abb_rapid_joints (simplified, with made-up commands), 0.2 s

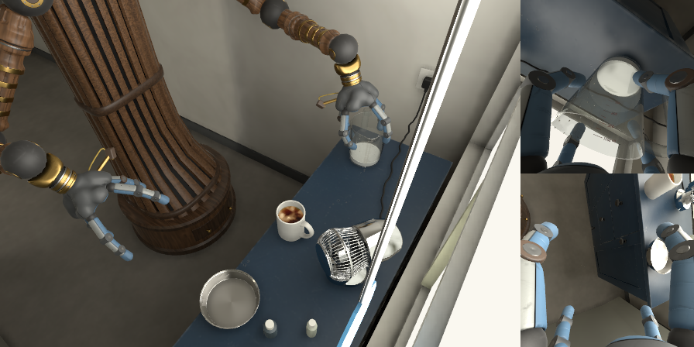R joints -74 -43 94 122 66 -86 57, 549 -453 152, 44 33 -83, 65 -76 4, 195, tips 0 -110 179, 109 0 179, 0 109 179, -109 0 179. L joints 34 51 -65 78 38 -75 16, 898 197 97, 45 -11 -89, -86 23 -46, 121, tips 0 67 179, 60 2 179, 0 -73 178, -66 2 179. Torso joints 365. Camera 1169 -650 900, -43 50 -75, 81 59 -7
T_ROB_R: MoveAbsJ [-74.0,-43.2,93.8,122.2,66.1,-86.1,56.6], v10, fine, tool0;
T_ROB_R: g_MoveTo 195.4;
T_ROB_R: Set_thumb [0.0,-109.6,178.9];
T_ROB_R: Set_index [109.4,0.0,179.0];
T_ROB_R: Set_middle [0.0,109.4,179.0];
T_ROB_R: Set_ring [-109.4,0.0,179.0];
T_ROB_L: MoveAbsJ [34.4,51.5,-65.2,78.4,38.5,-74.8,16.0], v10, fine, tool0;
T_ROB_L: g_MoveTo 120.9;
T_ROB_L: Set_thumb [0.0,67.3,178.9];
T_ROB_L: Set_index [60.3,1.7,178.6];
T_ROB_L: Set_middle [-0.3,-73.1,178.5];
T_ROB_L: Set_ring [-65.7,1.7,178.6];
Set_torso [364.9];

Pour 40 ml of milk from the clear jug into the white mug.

T_ROB_L: MoveAbsJ [34.4,51.4,-65.2,78.5,38.4,-74.8,16.1], v10, fine, tool0;
T_ROB_L: g_MoveTo 106.2;
T_ROB_L: Set_thumb [0.0,51.7,175.9];
T_ROB_L: Set_index [39.5,2.8,173.6];
T_ROB_L: Set_middle [-1.5,-55.4,177.2];
T_ROB_L: Set_ring [-43.5,3.7,173.7];
